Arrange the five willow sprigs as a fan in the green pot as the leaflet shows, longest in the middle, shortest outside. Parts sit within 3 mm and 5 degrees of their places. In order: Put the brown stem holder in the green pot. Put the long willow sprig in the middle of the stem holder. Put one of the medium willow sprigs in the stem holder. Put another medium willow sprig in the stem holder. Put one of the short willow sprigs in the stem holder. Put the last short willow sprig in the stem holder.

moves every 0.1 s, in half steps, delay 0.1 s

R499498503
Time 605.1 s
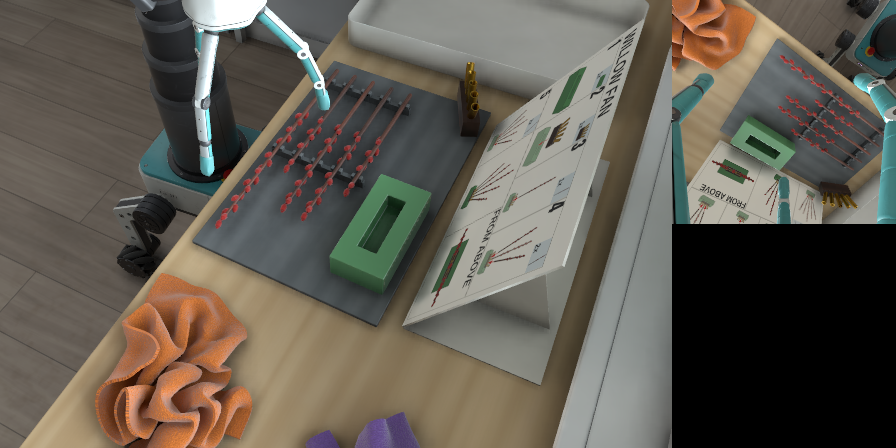C554 R468635392500600500538500592175t500404700i583548700m417548700e384575367

R503500505500498500500t500506500i495497500m505497500
R509502511500494500500t500512500i490494500m510494500
R523508519500484500500t500512500i490494500m510494500
R536514530500474500500t500511500i491495500m509495500
R553520538500464500500t500511500i490495500m510495500
R562524547500458500500t500511500i491495500m509495500
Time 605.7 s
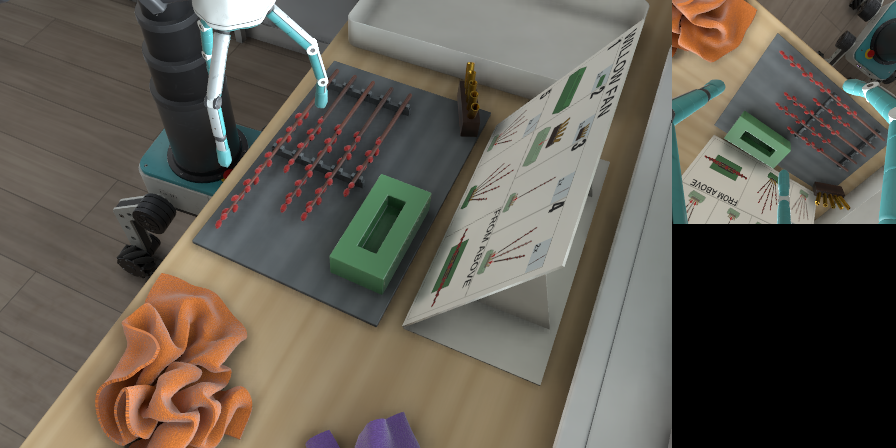C554 R471636394500600500531500595150t500419700i571541700m429541700e388574367

R570528552499452498500t500511500i491495500m509495500
R574528554499450498500t500511500i491494500m509494500
R574530554499450498500t500511500i491494500m509494500e588472504
R574530554500450500500t500511500i490494500m510494500
R574530554502450499500t500511500i490495500m510495500
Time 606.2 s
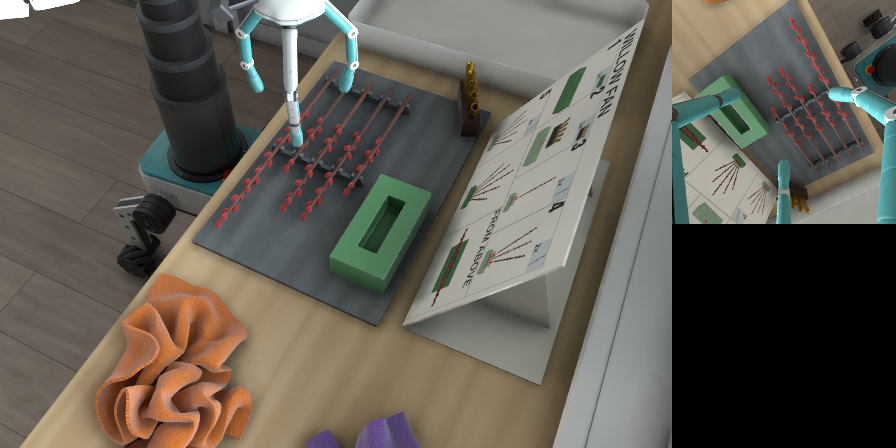C554 R487643405499600500495500600110t500440700i554531700m446531700e410566367

R574530554502450499500t500511500i490495500m510495500
R574530554501450497500t500512500i490494500m510494500
R573530552501450497500t500511500i490494500m510494500
R574528554501450497500t500505500i496497500m504497500
R573528552499450498500t500503500i496497500m504497500
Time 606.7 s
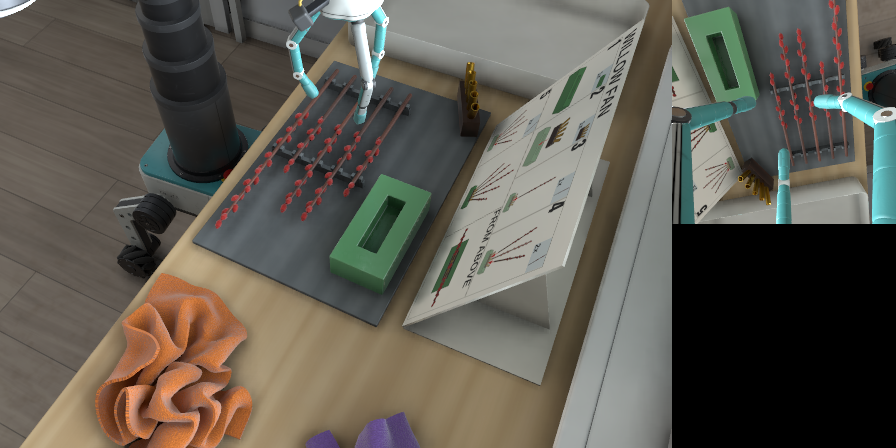C554 R502650416499600500460500591073t500459700i538522700m462522700e430564370

R574530554499450498500t500505499i494497499m506497499
R574530554499450498500t500513498i484491497m516491497e584504532
R574530554501450497500t500503499i496498499m504498499
R573530552502450499500t500495501i504503501m496503501
R573530552501450497500
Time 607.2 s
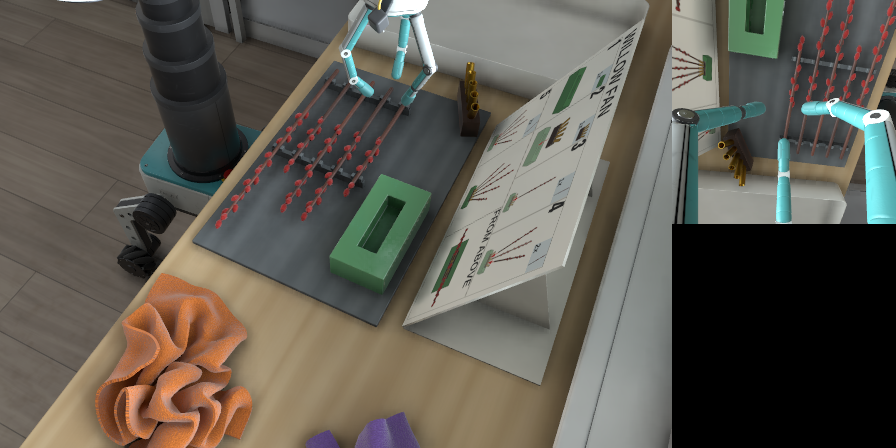C554 R516656425499600500432500574049t500468698i526515698m474515698e446565376

R573530552499450498500
R574528554499450498500
R574528554499450498500i501500500m499500500
R574530554501450497500
R573530552501450497500
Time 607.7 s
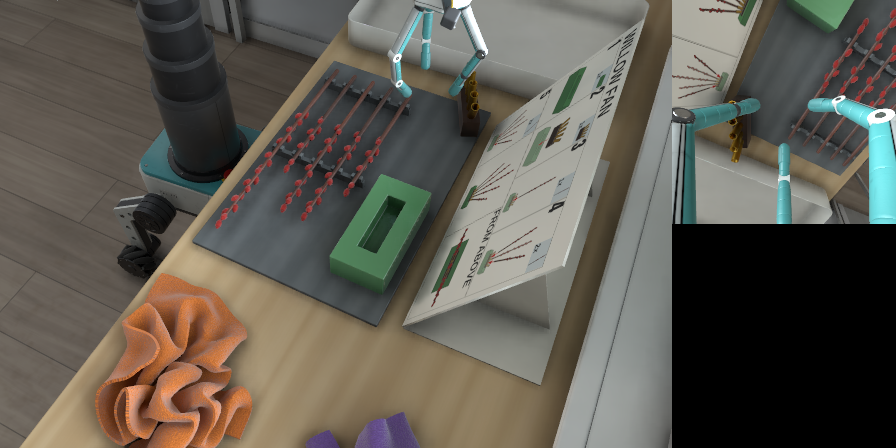C554 R532663436499600500410499545065t500461700i534520699m466520699e462569386

R569528550500454500500
R564526546499458498500
R551520539499466498500
R536514530501474497500
R520506518501484497500
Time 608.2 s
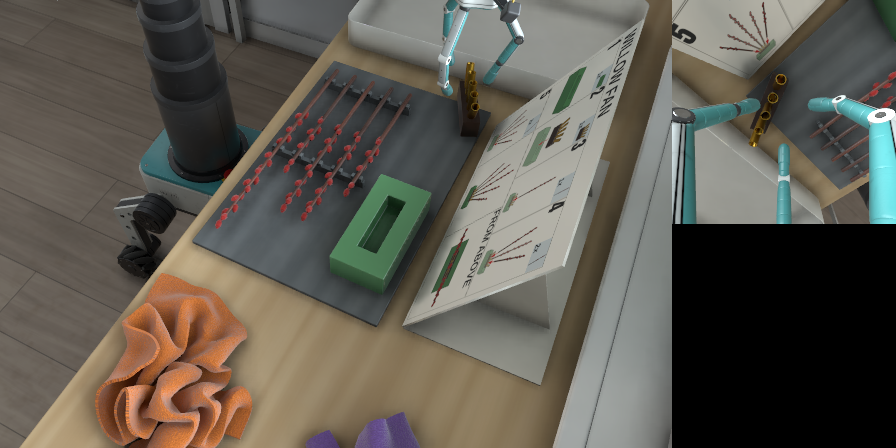C554 R546669446499600500401499514066t500461700i534520699m466520699e475575397

hold
hold
R499498503
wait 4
R498496504
hold
hold
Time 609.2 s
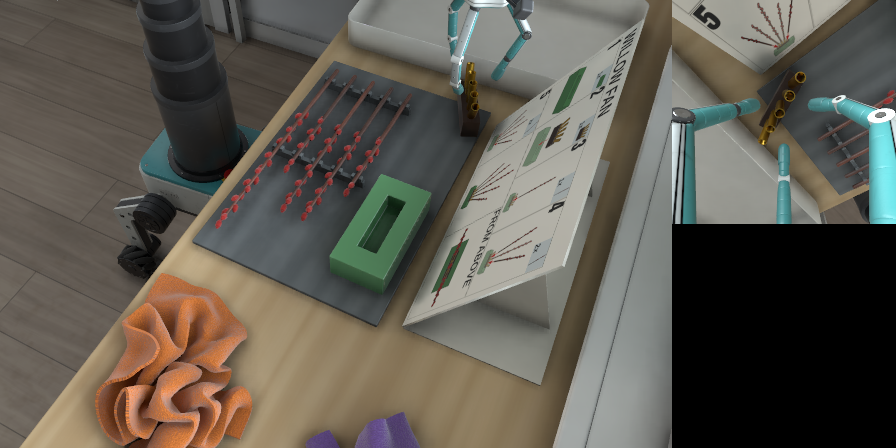C554 R549670448500600500400500507066t500461700i534520699m466520699e477576399

hold
Rt500501500
R499506503498500501500t500505500i496498500m504497500
R498518501
R498540501498498501500t500504500i496497500m504498500
R500558500t500505499i495497499m505498499e509530507
R500566500t500512497i486492497m514492497e510534508
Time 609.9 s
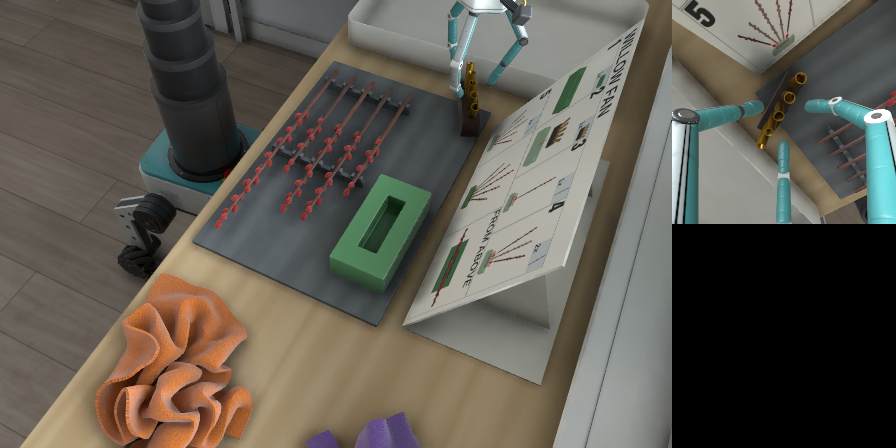C554 R549675448500600500400500506054t500467699i529517699m471517699e478579400

R501562502t500499500i499500500m501500500
R498546501t500495501i504502501m496502501
R499528503
R499512503
hold
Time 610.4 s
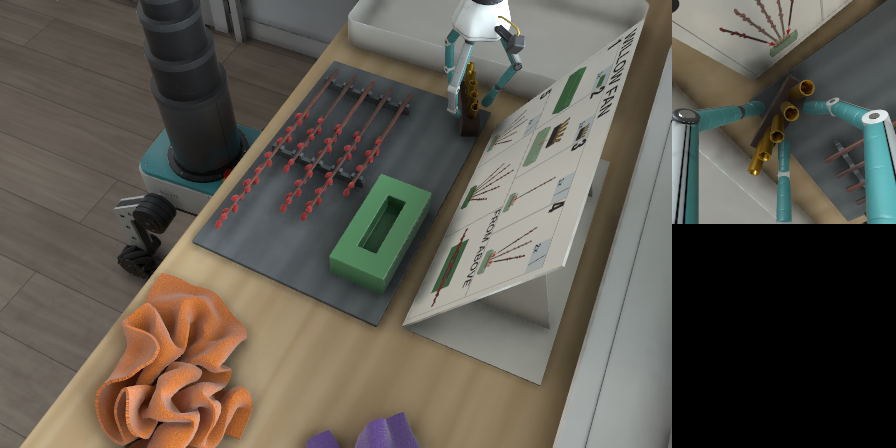C554 R549685447500600499400500506052t500467699i528516699m472516699e479583401

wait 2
Rt500502500i498499500m502499500
Rt500505500i496498500m504498500
hold
R498498501t500504500i496498500m504498500
Rt500504500i496498500m504498500
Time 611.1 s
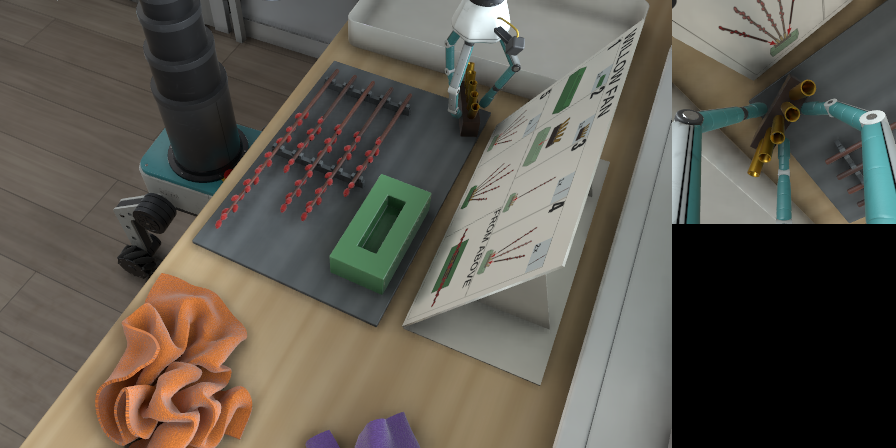C554 R549685447500600499400500506045t500471699i525514699m475514699e479583401

Rt500504500i496498500m504498500
Rt500500501i496498500m504498500
Rt500499500i501500500m503497500
Rm504497500
Rm504497500
Rt500504499i496497499m503498499
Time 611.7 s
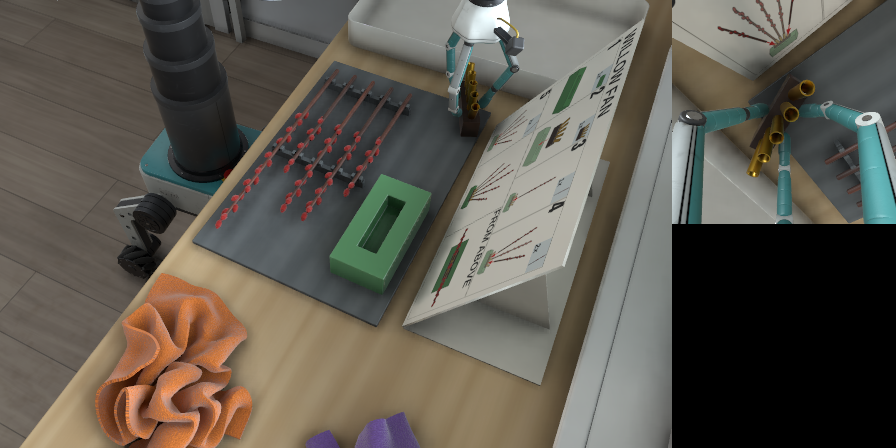C554 R549685447500600499400500506037t500473700i522513699m481512700e479583401

Rt500509498i490494498m507495497
hold
R499494503t500509498i495495498m505494498
R499488503i498495499
R499474503t500508498i499495499m503494499
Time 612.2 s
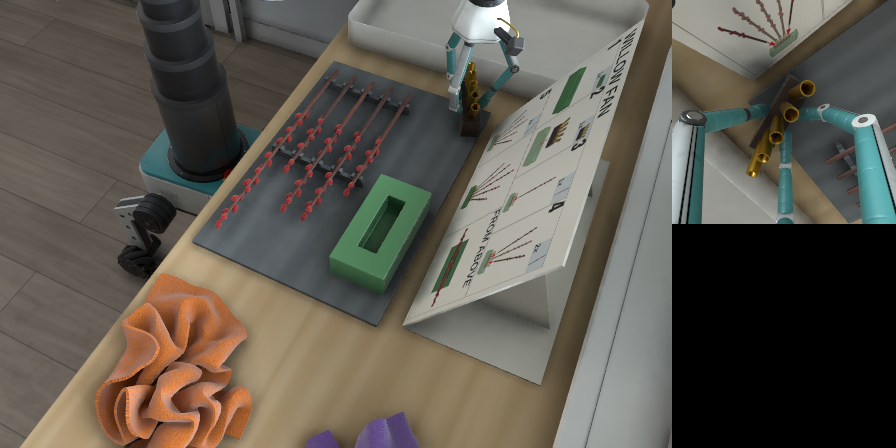C554 R549685447500600499400500506029t500474699i516511698m486511698e479583401

R499456503
R499438503m502493499
R499428503
R499434503
R497450502
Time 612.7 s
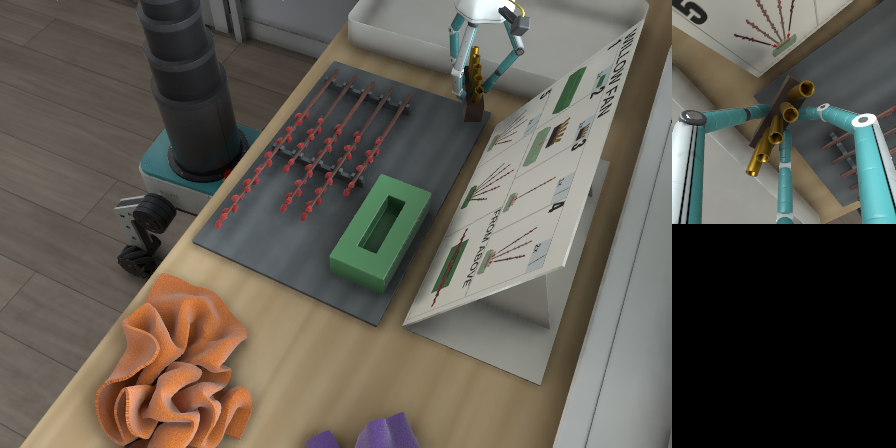C554 R549674447500600499400500506030t500474699i516511698m485511699e478577399

R498470504501500502500i500494499m501493498
hold
hold
hold
R498496501
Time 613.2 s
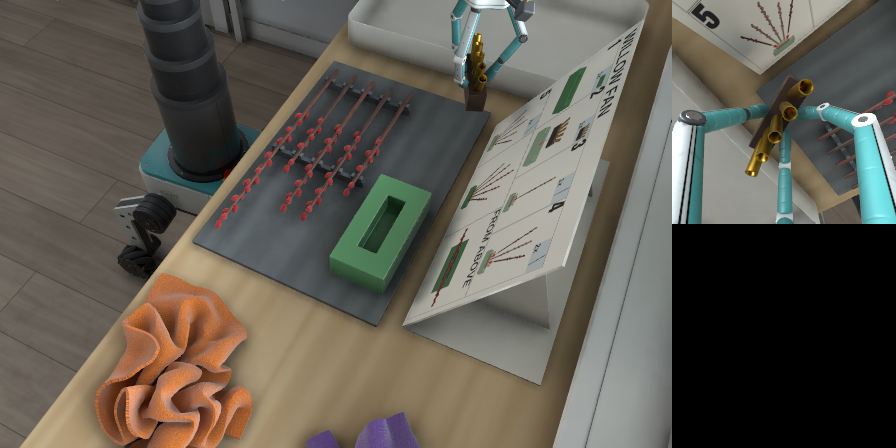C554 R549671448499600500400499506030t500474699i516510698m485510698e478576399

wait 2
R494496494i501494499m500494499
R485496483499504498500
R472498461500508496500
R458498441501512495500
R443498420502516492500
R435496406502518492500e407494420
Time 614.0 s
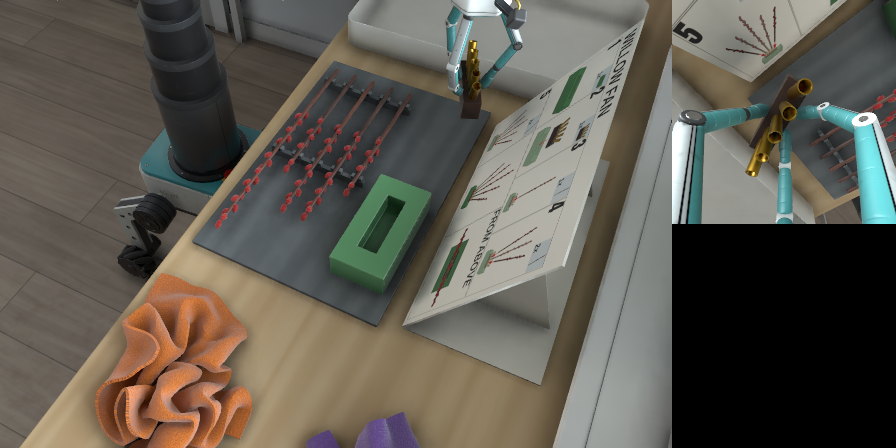C554 R546671442501600500400501509030t500474699i517510698m485510698e473575394

R427496397502520492500e399490423
R425498393502522492500
R425498393500522493500
R425498393500522493500
R424498394500520493500
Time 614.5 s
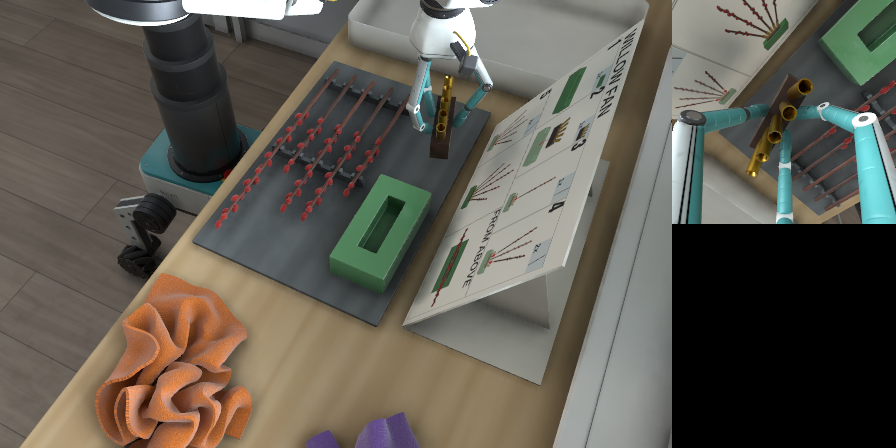C554 R532671421508600501403507524030t500474699i517510698m485510698e452574378

R424498394499522491500
R424498394499522491500
R426496395499522491500e378508467
R434496404500518493500
R442496418499516494500
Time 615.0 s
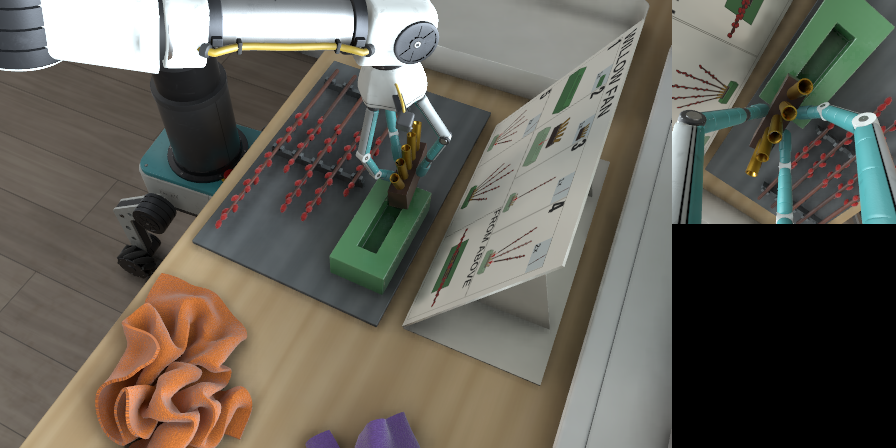C554 R517671398514599500409513538030t500474699i517510698m485510698e426576368

R457498442500512496500
R470498462498508497500
R483496480
hold
hold
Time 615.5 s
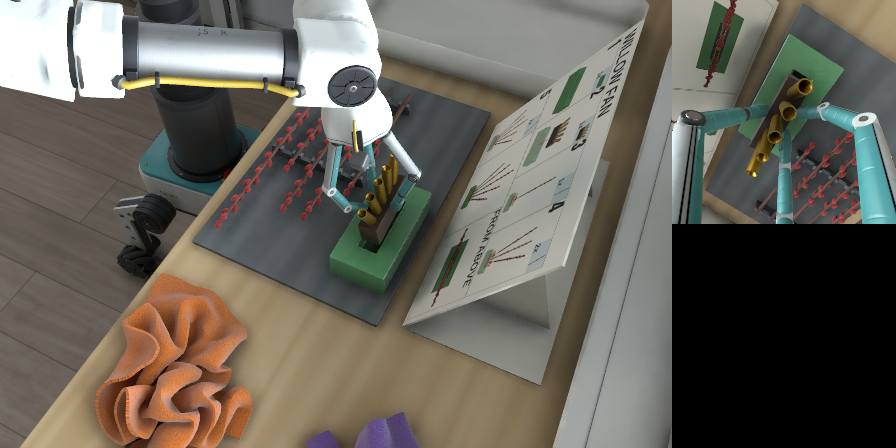C554 R509671385518598498413517546030t500474699i517510698m485510698e412577365

hold
hold
R500502504501504497500
R500508504501506497500
R499512505
R498510504
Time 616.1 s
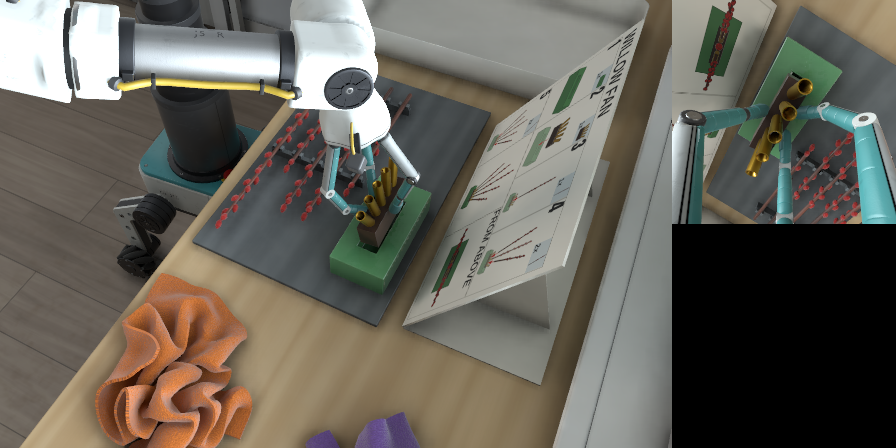C554 R508672384518598498414517547030t500474699i517510698m485510698e411578365

R498506504
R497504502
R494502501
R493502500500500504500
R498502501502500511500
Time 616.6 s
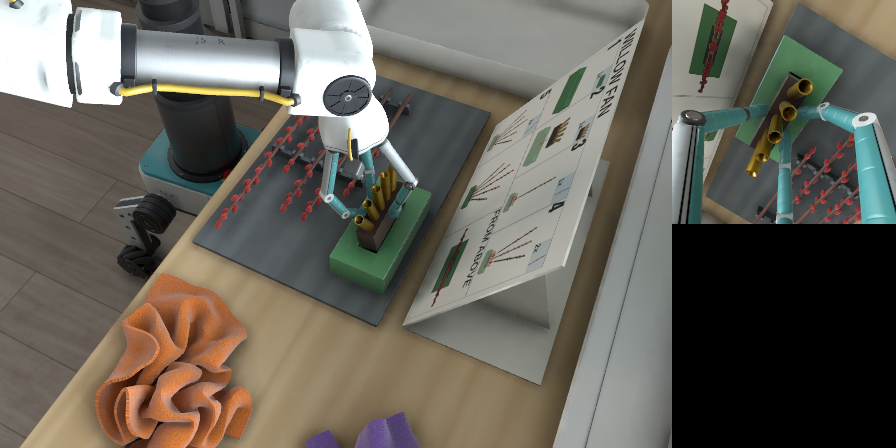C554 R508674384519598498414517548030t500474699i517510698m485510698e411578365

R507504500501500518500
R512510500502500522500
R513514502502500522500
R511516503501500518500
R506518503500500512500
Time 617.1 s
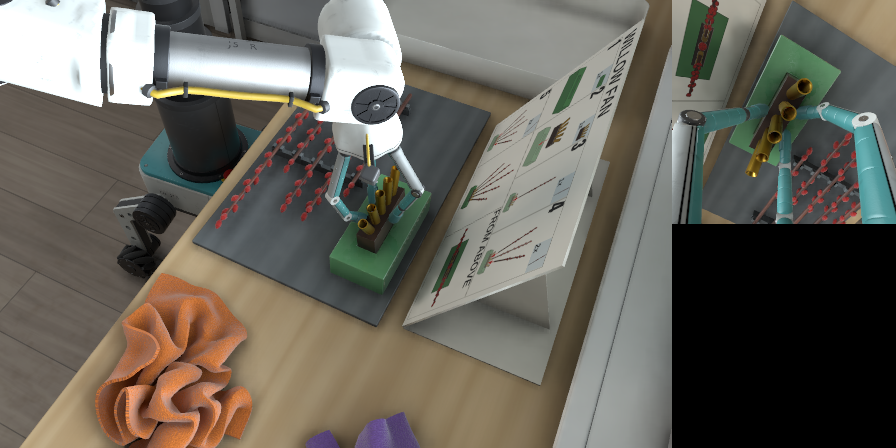C554 R509676384507600499413507548030t500473699i517510698m485510698e420578366

R504516502
R502512503
hold
hold
R499498503
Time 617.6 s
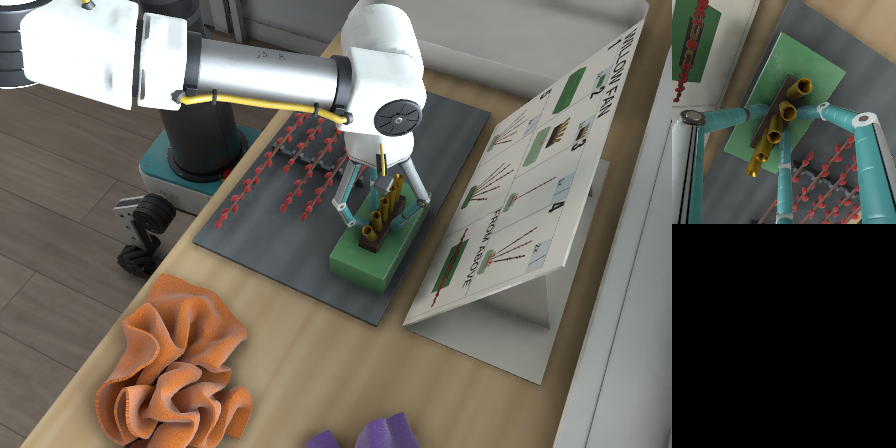C554 R509680384502600499412502548030t500473699i517510698m485510698e425579367

hold
hold
Rt500505499i504497501m497496501
Rt500487504i517507505m482505505
Rt500460506i541522507m464517507
Rt500439501i547528504m445531503
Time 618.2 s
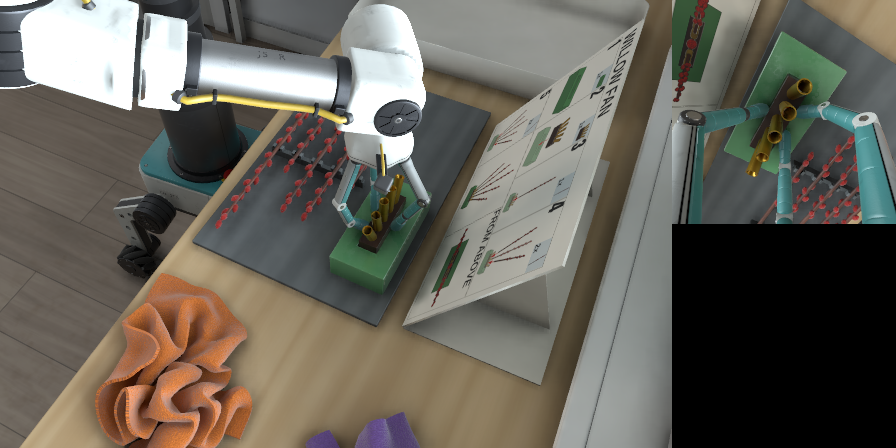C554 R509680384502600499412502548037t500471701i521511700m481511700e425579367

Rt500453496i542526500m451530497
Rt500473494i530519495m469519494
Ri523514494m487508496
Rt500496499i512507496
Ri505503498
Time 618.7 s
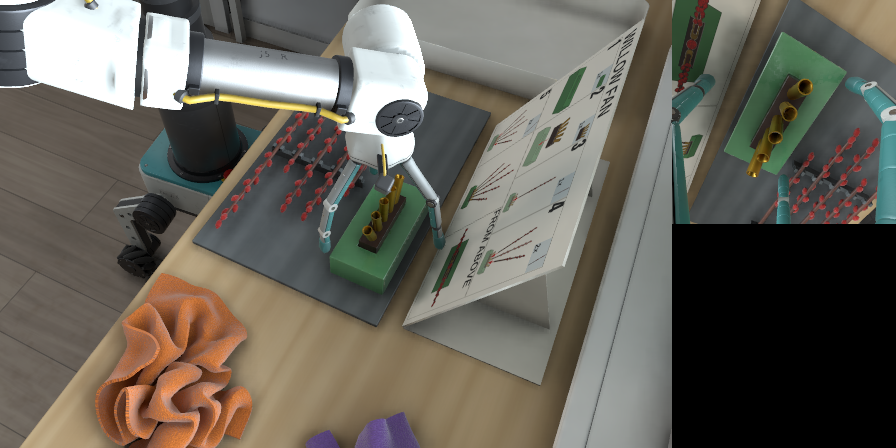C554 R509680384501600499412502548174t500404699i579545701m418546700e425579367

R499492503i499500500m499501500
R499480503e493504500
R499462503e487502501
R499444503e485496502
R498432504e483492503
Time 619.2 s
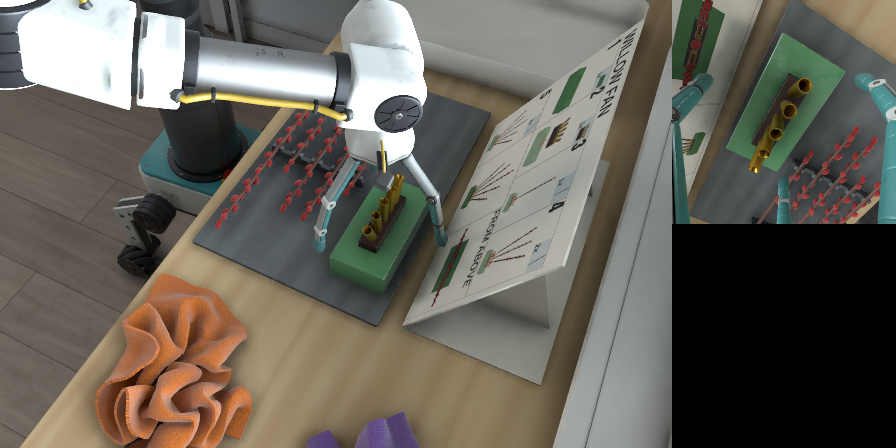C554 R510678384502600499412502548175t500403699i583548699m416548700e424579367

R498436504e489484504
R499440503e489480504
R498446501e491476505
R499446503e491474505
R499444503e494472506
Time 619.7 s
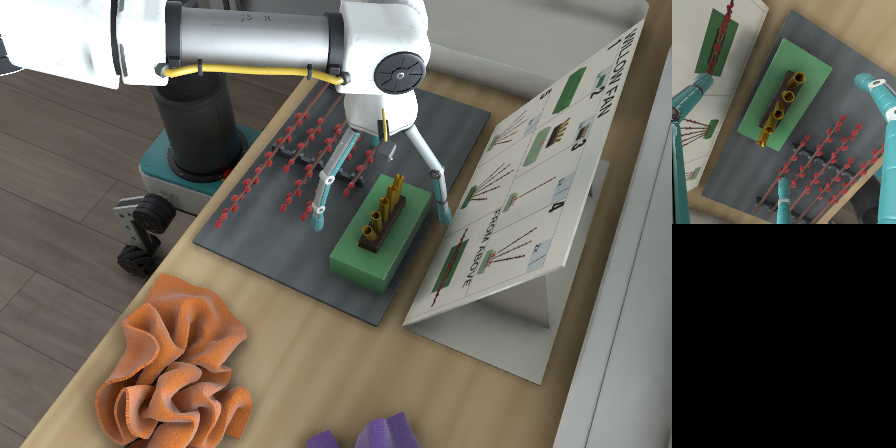C554 R509665384502600499412502548175t500403699i583548699m416548700e422576368

R499446503e494474506
R499456503e494478506
R498472504e494498506
R499486503
hold
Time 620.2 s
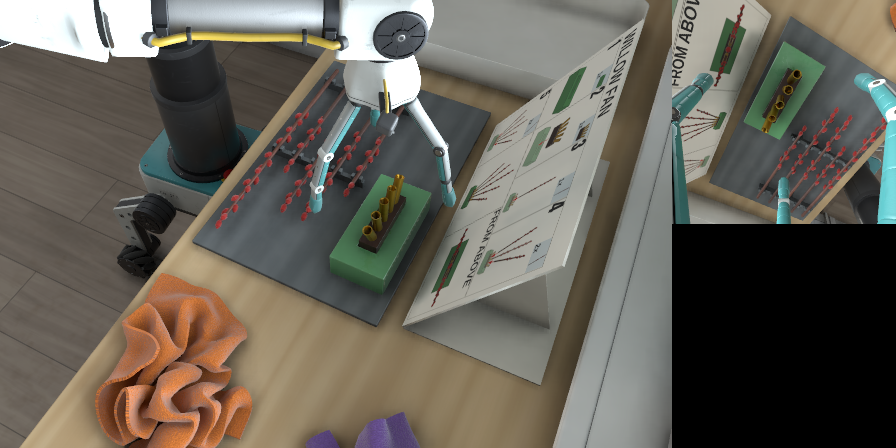C554 R509655384502600499412502548175t500403699i583548699m416548700e421571370

hold
hold
hold
R495498512t500504500i496498500m504498500
R491504524t500510500i491495500m508495500
R482512548t500512500i489494500m510495500
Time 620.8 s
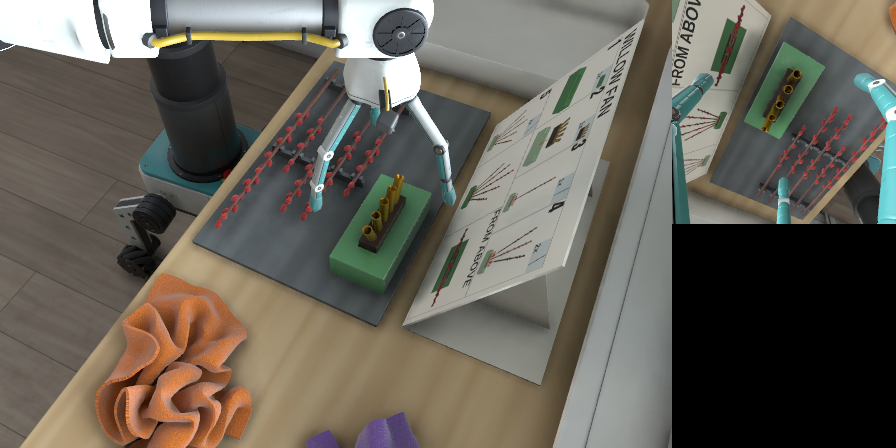C554 R509655384502600499412502548175t500405700i582547699m418547700e421572370

R474518571t500512500i490494500m509495500
R468524595t500512500i490494500m509495500
R461530611501500502500t500512500i490494500m509495499
R457534620t500511500i490494500m509495499
R456536626t500512500i489494500m509494500
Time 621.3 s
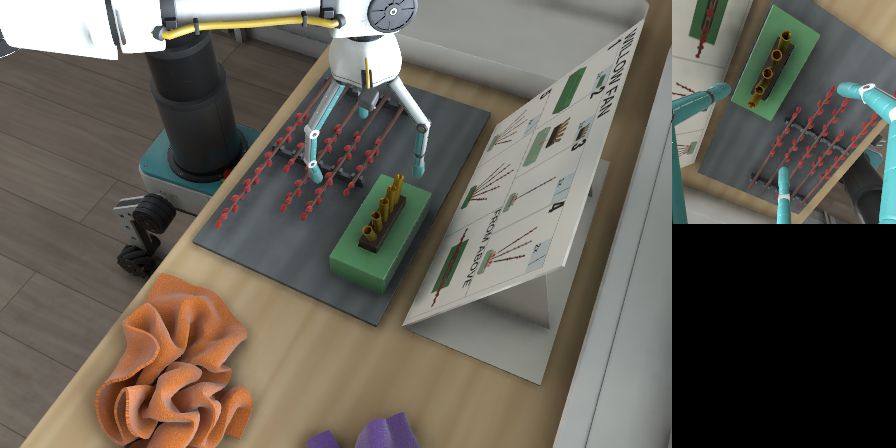C554 R504660398502600499412502548136t500426700i564537699m434538700e420574370

R458536625t500512500i489494500m511494500
R456536626501498502500t500512500i489494500m511494500
R458534625t500512500i490494500m510494500
R455534624t500512500i490494500m510494500
R456534626t500512498i490494498m510494500
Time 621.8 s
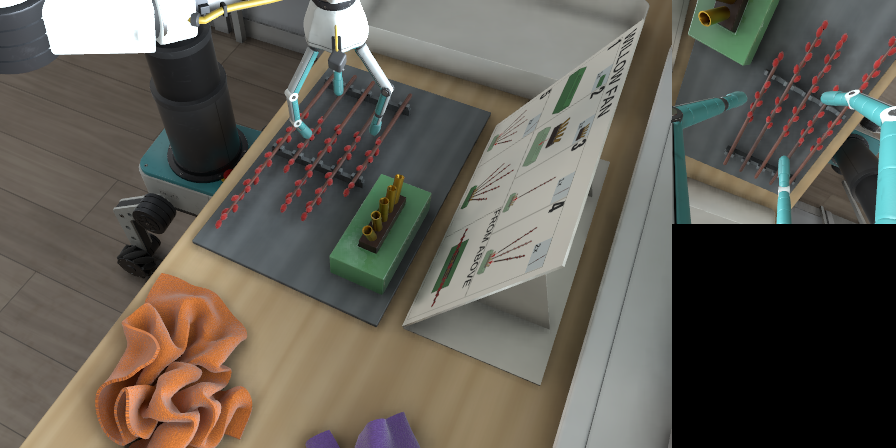C554 R495668424501600499412501548097t500446700i547527699m451529699e425580372

R457536623503500501500t500512487i490494489m510494497e545536525
R459538615t500512477i490494479m510494486
R463540603t500512473i490494473m510494477
R470544583501500502500t500511483i491495481m510494474
R479548559t500510492i492495490m509495483
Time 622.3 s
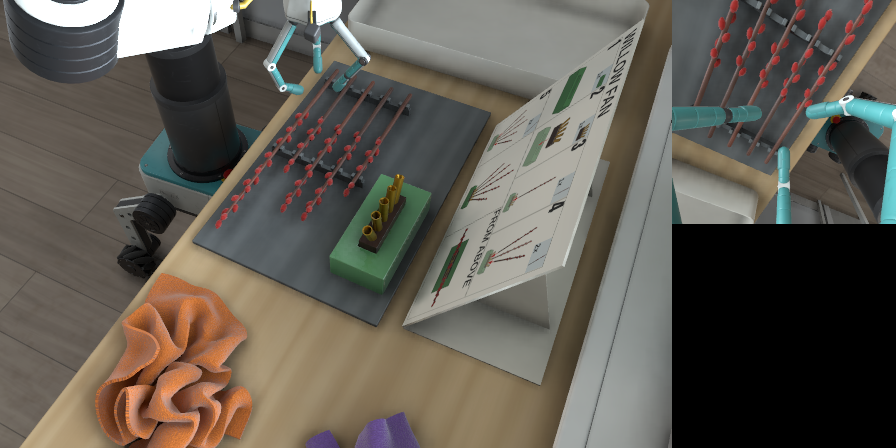C554 R487676448501600500412501548053t500468675i528516677m470517684e435588378

R488550535t500508498i492496497m508495492
R494546517t500506499i495497499m506497498
R495536508t500504500i496498500m505497500
R499524503i497498500m504498500
Rt500502499i497498499m503499499
